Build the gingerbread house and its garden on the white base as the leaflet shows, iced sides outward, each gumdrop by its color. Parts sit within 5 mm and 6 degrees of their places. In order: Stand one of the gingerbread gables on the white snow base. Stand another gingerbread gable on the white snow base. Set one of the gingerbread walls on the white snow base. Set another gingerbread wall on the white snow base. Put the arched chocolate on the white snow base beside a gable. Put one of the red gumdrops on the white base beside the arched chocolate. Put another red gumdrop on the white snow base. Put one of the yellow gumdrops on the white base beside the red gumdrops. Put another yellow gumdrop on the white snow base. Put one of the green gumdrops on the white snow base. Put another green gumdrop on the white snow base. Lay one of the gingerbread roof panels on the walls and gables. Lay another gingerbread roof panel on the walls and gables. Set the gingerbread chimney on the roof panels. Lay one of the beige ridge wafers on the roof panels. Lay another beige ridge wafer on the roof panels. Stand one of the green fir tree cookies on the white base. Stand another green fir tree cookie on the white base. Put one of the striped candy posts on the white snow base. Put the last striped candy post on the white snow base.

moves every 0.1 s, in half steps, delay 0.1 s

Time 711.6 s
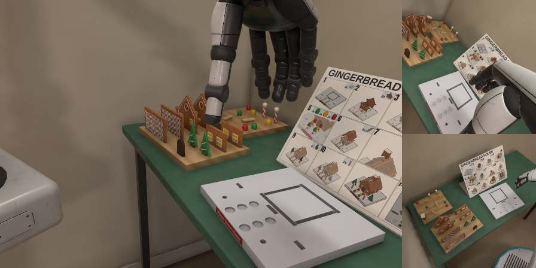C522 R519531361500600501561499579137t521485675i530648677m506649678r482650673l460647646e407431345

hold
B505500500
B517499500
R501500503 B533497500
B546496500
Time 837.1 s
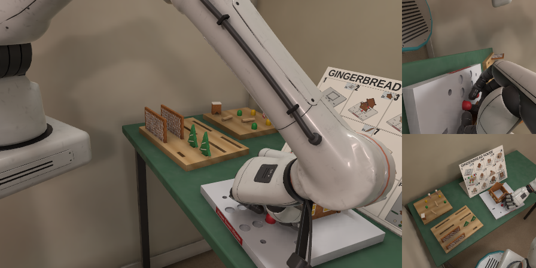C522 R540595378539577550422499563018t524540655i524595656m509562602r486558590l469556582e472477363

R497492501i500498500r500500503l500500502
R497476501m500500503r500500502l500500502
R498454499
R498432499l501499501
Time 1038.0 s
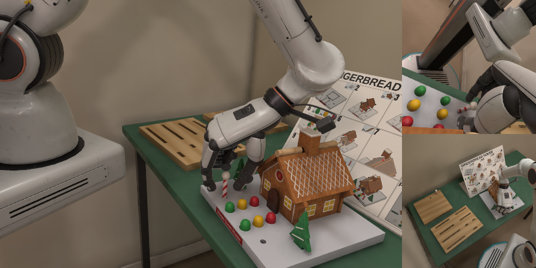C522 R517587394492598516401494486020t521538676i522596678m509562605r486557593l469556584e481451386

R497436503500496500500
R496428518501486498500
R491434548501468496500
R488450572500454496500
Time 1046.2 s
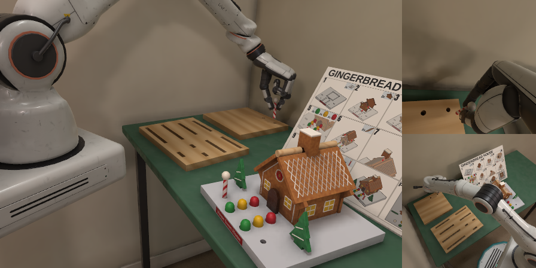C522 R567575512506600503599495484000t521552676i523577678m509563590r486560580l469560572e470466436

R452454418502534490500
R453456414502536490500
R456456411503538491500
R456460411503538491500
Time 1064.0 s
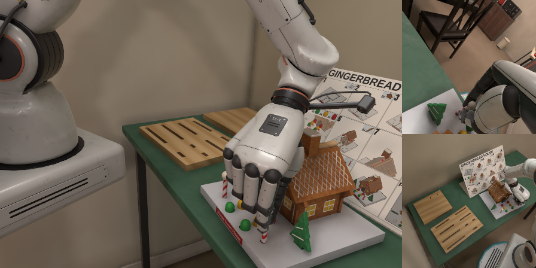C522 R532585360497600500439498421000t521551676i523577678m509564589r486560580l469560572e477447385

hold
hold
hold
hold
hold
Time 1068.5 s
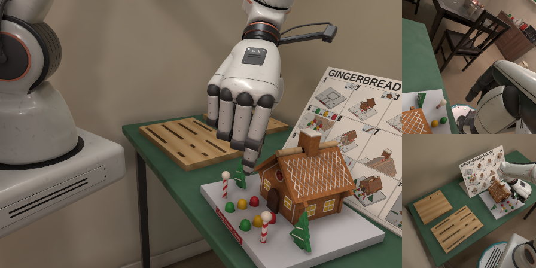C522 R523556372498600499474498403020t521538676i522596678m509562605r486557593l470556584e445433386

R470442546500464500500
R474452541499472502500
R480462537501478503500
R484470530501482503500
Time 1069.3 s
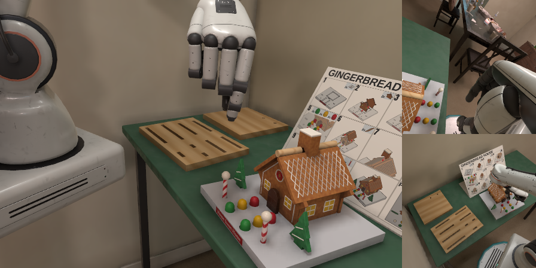C522 R515541385499600498504498400020t521538676i522596678m509562605r486557593l470556584e425431382

hold
R500500500
hold
hold
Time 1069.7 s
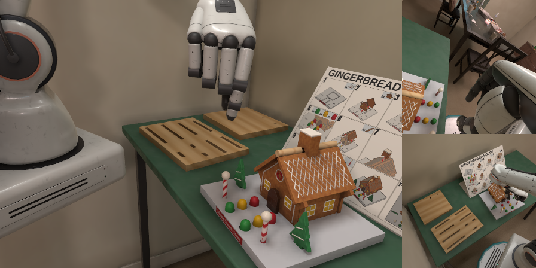C522 R515541385498600498504498400020t521538676i522596678m509562605r486557593l470556584e426431382

hold
hold
hold
hold
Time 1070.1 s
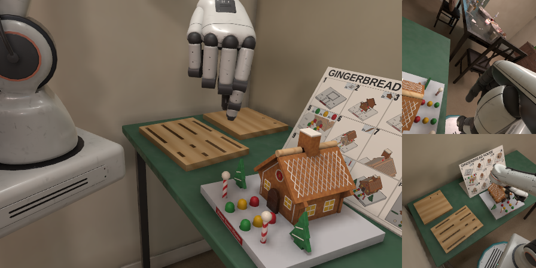C522 R515541385498600498504498400020t521538676i522596678m509562605r486557593l470556584e426431382

hold
hold
hold
hold
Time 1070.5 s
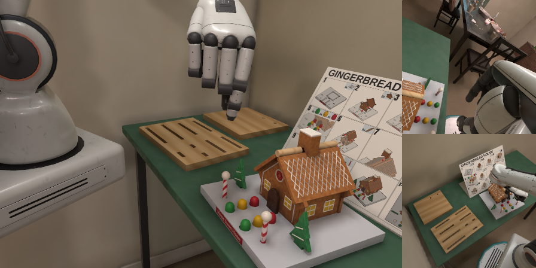C522 R515541385498600498504498400020t521538676i522596678m509562605r486557593l470556584e426431382

done
